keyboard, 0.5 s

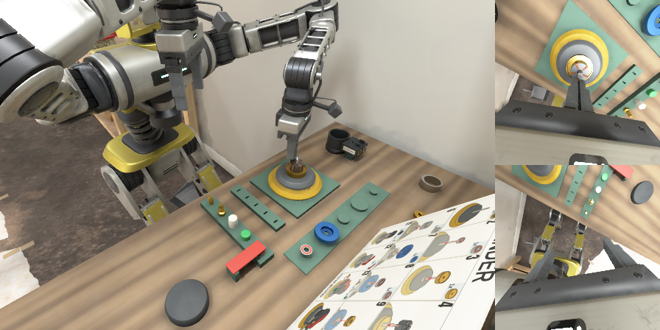R -118 218 505, 0 100 0, -16 0 -99, 92. L 110 406 552, 0 100 0, -46 0 -89, 2. Base. Camera 1289, -1 63 78, 100 1 0

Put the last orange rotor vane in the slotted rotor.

L> d1 f10 x2
